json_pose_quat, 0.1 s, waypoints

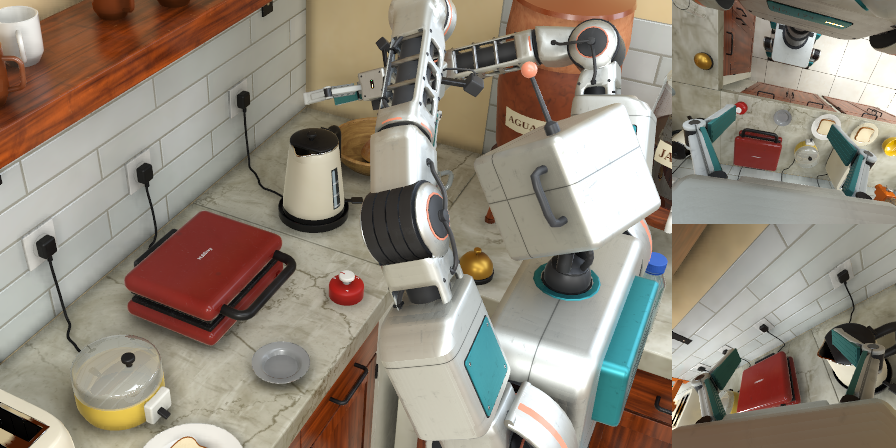R 719 -417 379, 90 17 -40, -1 -91 -42, 144. L 342 -22 527, 0 0 -100, 0 100 0, 144. Camera -82 1086 1262, 36 -73 -58, -89 -46 2
{"right": {"position": [0.719, -0.417, 0.379], "rotation": [0.178, -0.827, 0.120, -0.519], "gripper": 0.144}, "left": {"position": [0.342, -0.022, 0.527], "rotation": [0.000, 0.000, 1.000, 0.000], "gripper": 0.144}}

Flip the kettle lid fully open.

{"right": {"position": [0.725, -0.457, 0.359], "rotation": [0.030, -0.805, 0.083, -0.586]}, "left": {"position": [0.342, -0.021, 0.527]}}
